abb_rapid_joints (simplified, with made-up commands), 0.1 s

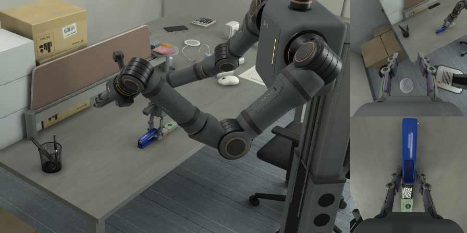R joints 12 33 40 48 -58 -80, 400 -505 20, 10 10 -99, 72 -70 0, 34. L joints 40 4 94 48 -105 -50, 608 83 500, 29 -67 -68, -94 -32 -9, 48. Torso joints 893. Camera 640 1387 1196, -15 -86 -49, -99 14 4
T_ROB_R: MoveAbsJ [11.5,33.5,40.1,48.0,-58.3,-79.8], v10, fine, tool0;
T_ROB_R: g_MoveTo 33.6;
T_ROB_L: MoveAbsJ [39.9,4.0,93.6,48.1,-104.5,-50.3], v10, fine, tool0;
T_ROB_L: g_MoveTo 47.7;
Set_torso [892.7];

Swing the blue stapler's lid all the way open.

T_ROB_R: MoveAbsJ [12.2,33.3,39.1,47.9,-58.1,-80.3], v40, fine, tool0;
T_ROB_R: g_MoveTo 0.0;
T_ROB_L: MoveAbsJ [39.9,3.9,93.5,48.0,-104.5,-50.3], v10, fine, tool0;
